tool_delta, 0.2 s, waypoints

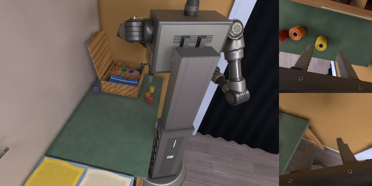R 453 781 1185, -24 72 66, 93 -2 36, 50. L 144 838 1155, 0 100 0, 21 0 98, 52. Base. Camera 969, 4 65 76, 100 -6 0

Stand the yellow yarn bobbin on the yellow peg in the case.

R500500500 L487494518500500500500
